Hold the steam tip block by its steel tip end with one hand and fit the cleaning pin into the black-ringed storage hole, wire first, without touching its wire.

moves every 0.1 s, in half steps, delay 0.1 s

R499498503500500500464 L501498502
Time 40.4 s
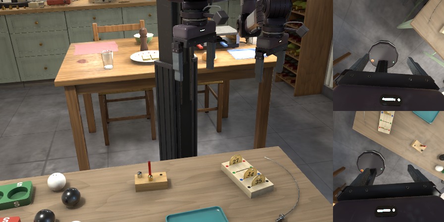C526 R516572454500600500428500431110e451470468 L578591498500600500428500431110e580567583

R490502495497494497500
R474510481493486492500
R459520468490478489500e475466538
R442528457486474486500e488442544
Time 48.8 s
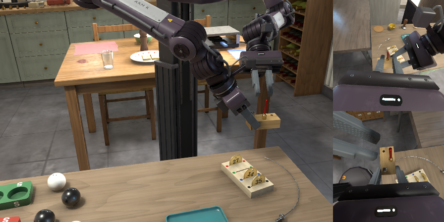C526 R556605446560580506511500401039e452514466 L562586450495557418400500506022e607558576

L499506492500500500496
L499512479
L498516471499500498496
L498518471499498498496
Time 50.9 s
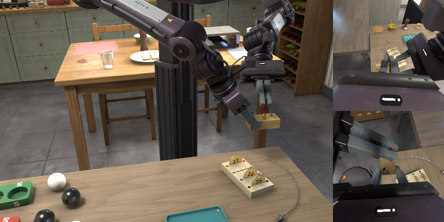C526 R556605446560580506511500401039e452515466 L561590442495558418400500506005e604557569

L501476504
L501476504
L510480509
L519488519
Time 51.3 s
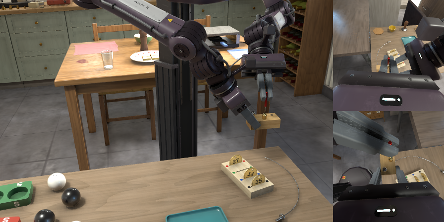C526 R556605446560580506511500401039e452515466 L562586442495558418400500506005e604557569

L525500523503500501500
L525510523
L519516517
L510520511
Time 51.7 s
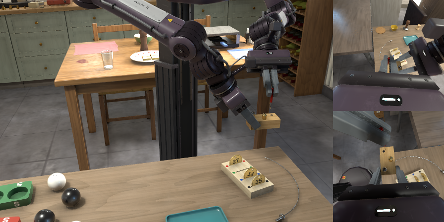C526 R556605446560580506511500401039e452515466 L567585446495559419400500506005e607558573

L505516507
L501510504
hold
L499500504
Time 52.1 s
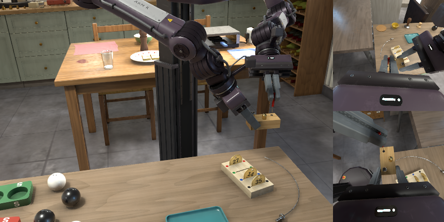C526 R556605446560580506511500401039e452515466 L568589447495559419400500506005e607558575

hold
hold
L501498502
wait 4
L501500504
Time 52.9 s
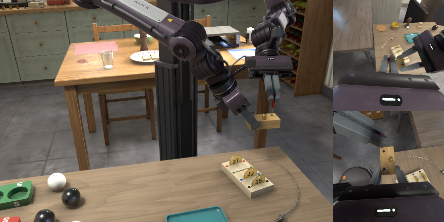C526 R556605446560580506511500401039e452515466 L568589447495559419400500506005e607558575

L501502504
L499504504
L499502503
L501502502
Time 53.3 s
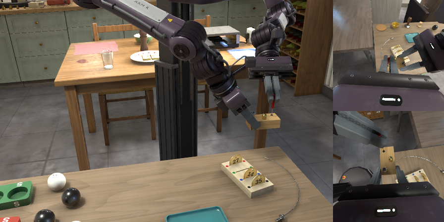C526 R556605446560580506511500401039e452515466 L568590447495559419400500506005e607558575

hold
hold
L499500504
hold
hold
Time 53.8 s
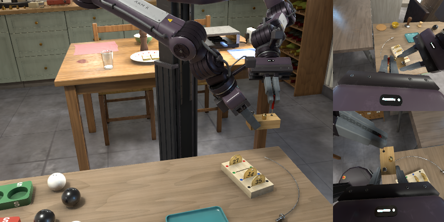C526 R556605446560580506511500401039e452515466 L568591447495559419400500506005e607558575

L501500502
hold
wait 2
L499500504
L499502504
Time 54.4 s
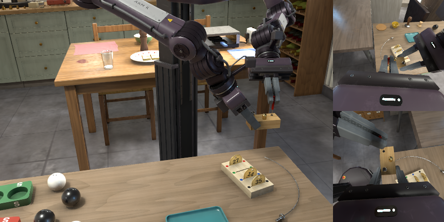C526 R556605445560580506510500401039e452515466 L568591447495559419400500506005e607558575

L501506502
L501510502
L501510504
L501510504
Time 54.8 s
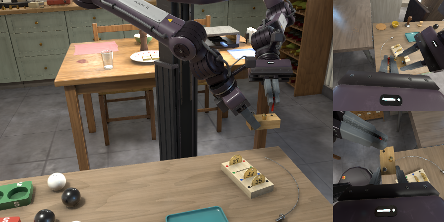C526 R556605445560580506510500401039e452515466 L568592447495559419400499506005e607558575

L501510502
L499508503
L499508504
L501508504
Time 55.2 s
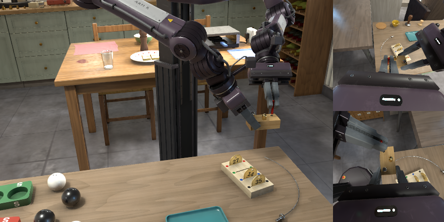C526 R556605446560580506510500401039e452515466 L568595447495559419400500506005e607558575

L501506502
hold
hold
L501500504500500500517
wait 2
